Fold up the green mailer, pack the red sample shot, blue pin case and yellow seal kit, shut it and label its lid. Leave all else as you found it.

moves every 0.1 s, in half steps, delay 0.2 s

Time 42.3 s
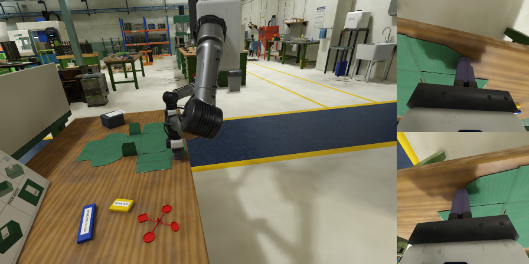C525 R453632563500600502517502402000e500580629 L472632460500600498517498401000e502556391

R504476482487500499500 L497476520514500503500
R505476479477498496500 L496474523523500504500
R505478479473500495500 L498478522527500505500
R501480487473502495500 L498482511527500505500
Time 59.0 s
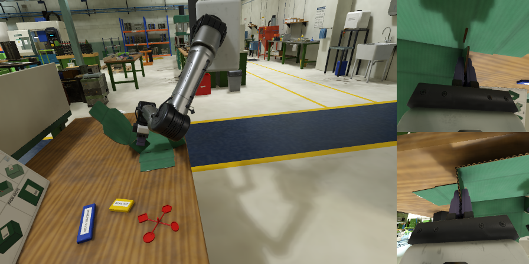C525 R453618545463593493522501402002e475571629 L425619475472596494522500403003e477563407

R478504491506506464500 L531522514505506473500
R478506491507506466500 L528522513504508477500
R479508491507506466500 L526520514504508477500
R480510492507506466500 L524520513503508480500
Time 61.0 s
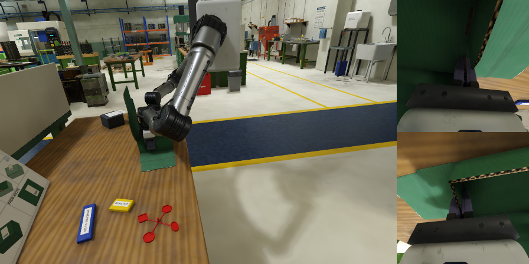C525 R433626540502600500524500403003e460569616 L436627478497600499523500403003e478565409

L504518500
hold
hold
hold
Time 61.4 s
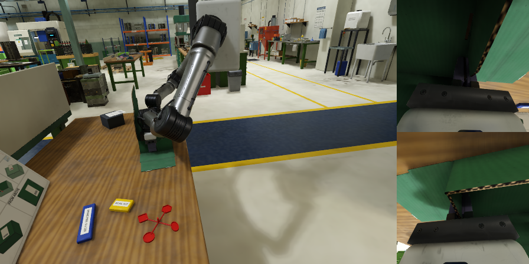C525 R432629540501600500523500403003e460569616 L437629478498600500523500403003e479566409

hold
R503500501500500500500
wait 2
R503502501
R503504501499500498540
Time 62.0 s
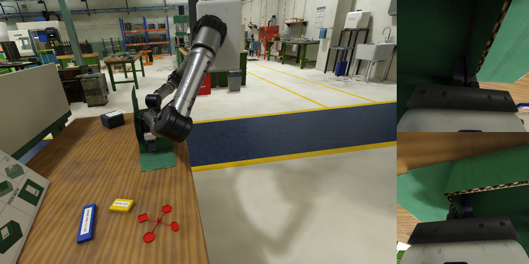C525 R432629540500600500523500403003e460570616 L437629478498600500523500403003e479566409

R505510502500500500540
R507514502500500500540
R507512502500500500540
R507514502
R498514501
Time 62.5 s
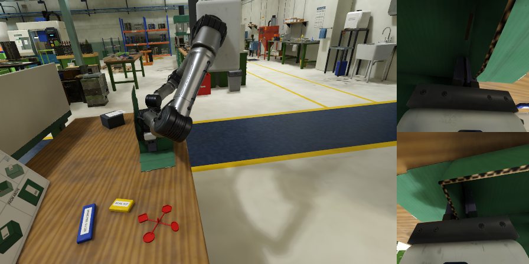C525 R432629540500600500523500403017e460570616 L437629478498600500523500403003e479566409

R489514498
R482512496
R482508496
hold
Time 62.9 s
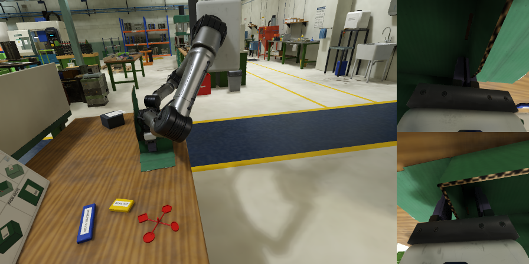C525 R431630539501600500524500403048e459570615 L437629478498600500523500403003e479566409

R494506500
hold
hold
R496506501500500500460 L504512500500500496540
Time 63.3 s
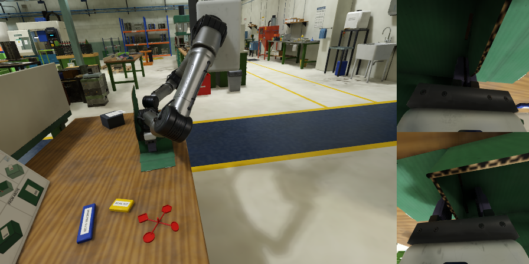C525 R428630539500600500523500403048e459569613 L437629478498600500523500403003e479566409

R498506501500500500460 L504512500500500496540
R499506503501500502460 L504512500500500496540
R499506503 L503510501501500497540
L501506502501500497540
R499506503500500500460 L502506499499500496533
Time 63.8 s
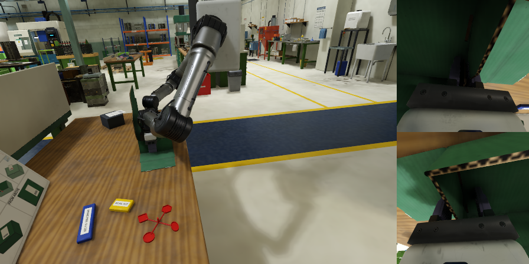C525 R428630539500600500524500403044e459570613 L438630478499600500523500403019e479566409

L502506499
L502502499
L503486501501500497500
L501462502
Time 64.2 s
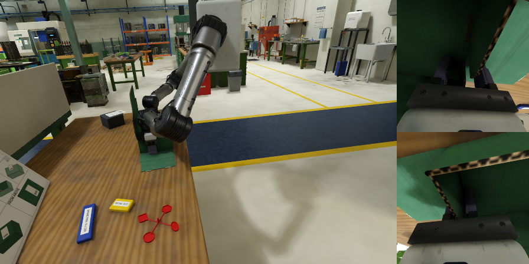C525 R428630539500600500524500403009e458569613 L438630478499600500523500403055e479566409

R500506500 L497432499
L499416496
L505422485
L515440471
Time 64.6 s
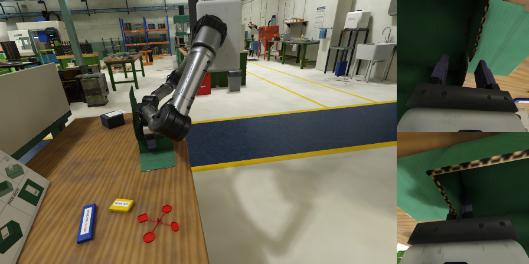C525 R428630539500600500524500403003e458569613 L438619478500600500523500403056e478564408

L527466447
L536490423
L541508408e555438429
L540516406
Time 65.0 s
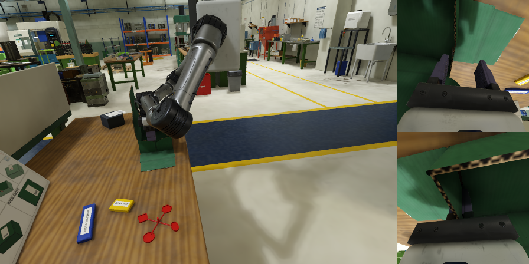C525 R428630539500600500524500403003e459569613 L442608470500600500523500403056e480557400

L534528408
L530540408
L526548409
L523550413
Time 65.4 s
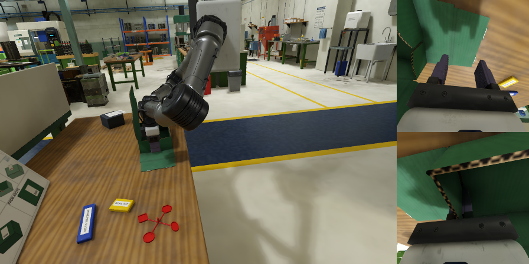C525 R428630539500600500524500403003e458570613 L449612449500600500523500403056e492544386

L519550425
L516548439
L510546464
L504542488
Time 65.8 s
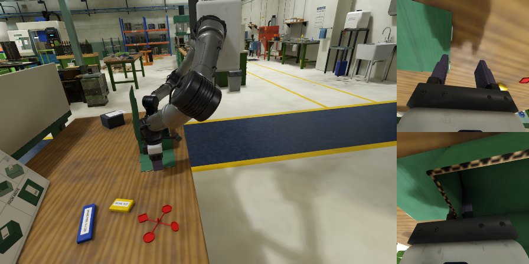C525 R428630539500600500524500403003e458570613 L454623432500600500523500403056e500535380

L500528500
L499516503
L498510505
L499508509
